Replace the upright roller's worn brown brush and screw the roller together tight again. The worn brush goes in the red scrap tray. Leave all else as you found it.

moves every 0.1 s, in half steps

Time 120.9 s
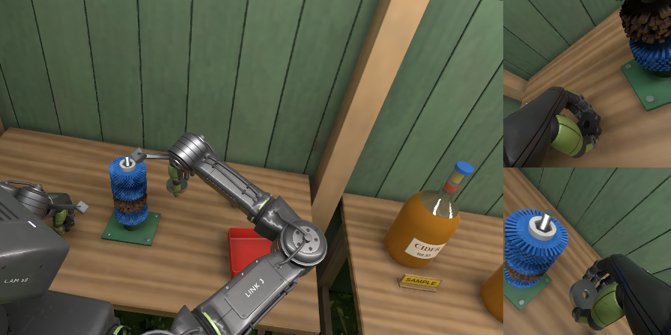C541 R478680426500600500483500599046t515516624i521577626m504577626r488569622l472571609e543643357 L404717417500600500509500400025t514473624i527434626m504434625r490457556l478458551e338635383

R527602498
R527602498
R527602496t503534491e517544480
R525600495t502533491i498480495e515540480
R518598498t502531492i498481496e508544485
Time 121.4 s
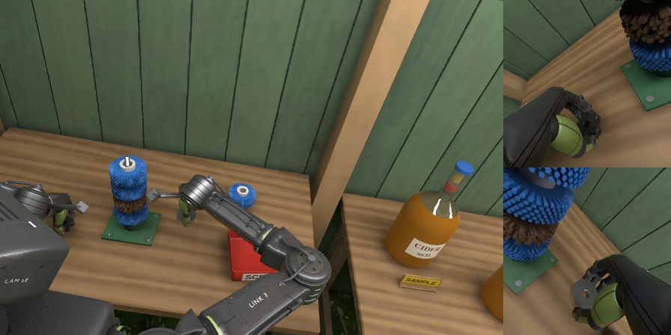C541 R485708425500600500483500599046t515516624i521577625m504577626r488569622l472571609e548657352 L404717417500600500509500400025t514473624i527434626m504434625r490457556l478458551e338635383

R510594499t502530493i498482497m501488497e501542492
R504578499t502529493i499483497e496536497
R500554498t502528493m501489497e496526499
R498536498t502527494e496516501
R498526498i499483497
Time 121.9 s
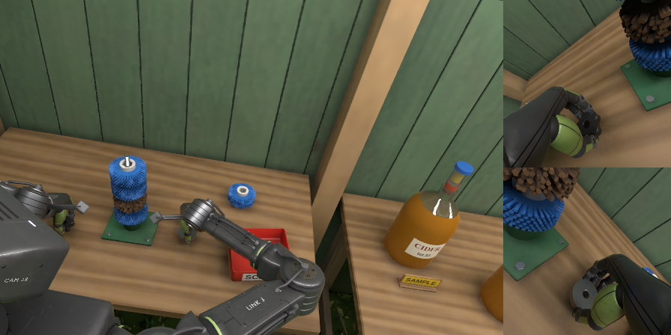C541 R486726425500600500483500599046t515516624i521577626m504577626r488569622l472571609e548665351 L404717417500600500509500400025t514473624i527434626m504434625r490457556l478458551e338635383

hold
R500504498i499484497
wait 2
Rt501515498i499492499m501495499
R500504498500498500500t499500500i500500501m500499500
Rt500498500i500502500m500502500r500502500l500502500
